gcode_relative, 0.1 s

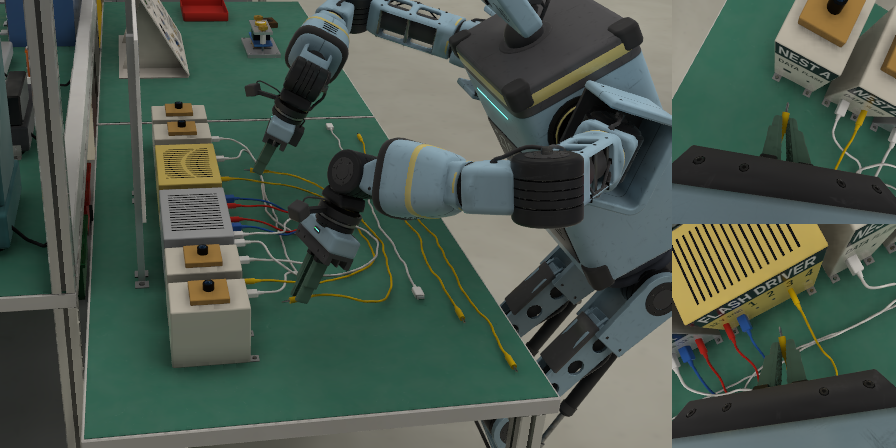R 578 -188 88, 41 -10 -91, -25 -97 0, 8. L 576 309 87, 41 11 -91, 25 -97 -1, 8. Base. Camera 815 1594 868, -20 -87 -45, -98 20 5

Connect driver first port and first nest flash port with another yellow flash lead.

T1 G91 G1 X9.8 Y2.8 Z-10.2 A0.0 B-0.1 C3.1 S0.2
T2 G91 G1 X9.5 Y-1.8 Z-9.5 A0.0 B0.1 C-3.0 S0.3
